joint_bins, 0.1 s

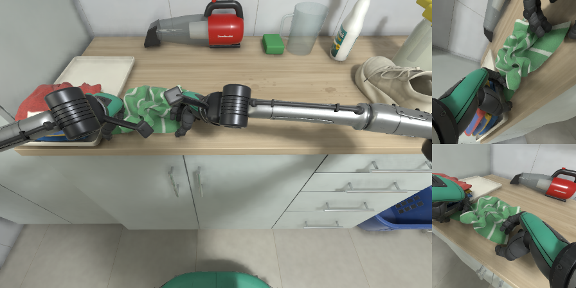R joints 80 31 -92 107 34 -45 92, 493 100 898, -1 50 -86, 97 21 11, 36, tips 15 21 124, 24 72 125, 6 72 125, -10 40 66, -22 39 60. L joints 54 66 -63 128 23 -82 52, 483 266 898, 12 36 -92, -99 5 -11, 35, tips 14 -22 125, 24 -72 125, 6 -72 125, -10 -40 66, -21 -39 59. Torso joints 248. Base. Head 0 46. Camera 130 0 1293, 60 0 -80, 0 -100 0

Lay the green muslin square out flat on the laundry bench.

128 128 128 128 125 128 128 47 128 131 128 128 126 128 128 127 128 128 128 128 128 128 127 128 128 128 128 126 129 129 42 128 125 127 128 130 128 128 129 128 128 128 127 128 128 127 128 128 128 128 128 128
